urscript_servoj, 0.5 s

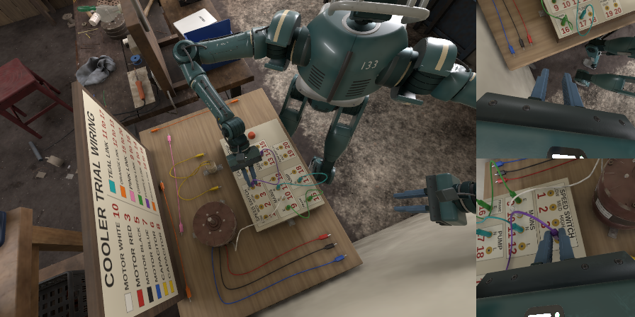R joints 90 62 -106 120 64 -34 25, 481 -150 852, 49 50 -71, 71 -70 1, 12. L joints 102 75 -89 109 119 -78 -44, 420 262 980, 9 -51 -85, -98 -19 0, 25. Torso joints 305. Base. Camera 698 -46 1598, -35 -23 -91, -40 91 -8
servoj([1.5785, 1.0813, -1.8570, 2.1003, 1.1158, -0.5898, 0.4331]) # right
rq_move(226) # right
servoj([1.7756, 1.3056, -1.5536, 1.9104, 2.0745, -1.3598, -0.7707]) # left
rq_move(196) # left
set_torso([0.305])
set_base([0.000, 0.000, 0.0000])

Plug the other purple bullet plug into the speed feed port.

servoj([1.5474, 1.0783, -1.8609, 2.0866, 1.0888, -0.5629, 0.4400]) # right
rq_move(255) # right
servoj([1.7753, 1.3057, -1.5537, 1.9095, 2.0746, -1.3599, -0.7717]) # left
set_base([0.000, 0.000, 0.0004])
